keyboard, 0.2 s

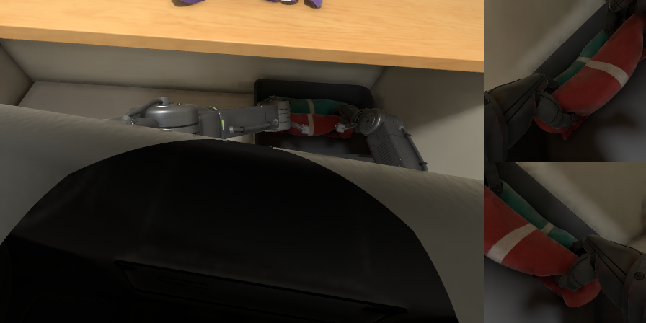R 341 557 493, -8 98 19, 4 -19 98, 31, tips 13 18 104, 18 63 105, 4 61 105, -11 57 102, -23 59 91. L 169 557 494, 14 98 16, -25 19 -95, 31, tips 13 -18 105, 18 -62 106, 4 -61 105, -11 -57 102, -23 -58 92. Base. Camera 590, 6 85 52, 100 -7 0

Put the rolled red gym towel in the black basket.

R> r14 w1 i1 x1 ring 0 -1 0 L> r14 i1 x2 index 0 1 0 middle 0 1 0 ring 0 1 0 little 0 1 0
